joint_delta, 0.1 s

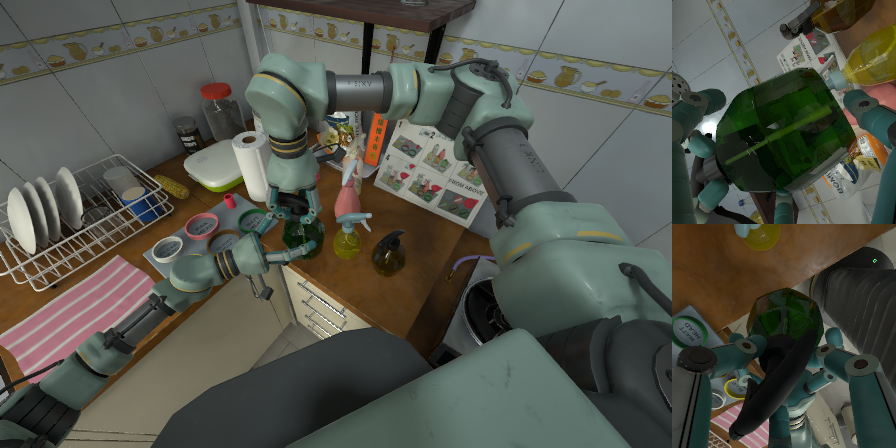R joints 97 28 -88 106 -121 115 69, 469 -101 288, 0 0 -100, -88 48 -1, 32, tips 0 -26 147, 12 17 144, -24 7 146. L joints 42 28 -65 96 -53 32 86, 469 -94 209, 9 -100 0, 0 0 -100, 112, tips 0 65 147, 56 -31 146, -55 -31 147. Torso joints 500. Base. Head -22 49. Camera 100 -30 673, 61 -25 -75, -38 -92 0

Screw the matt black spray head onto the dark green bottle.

R501500500500501501500485t501519491i490486493m524487486 L500500500501500499501508t500503500i503497500m496497500 B500500500
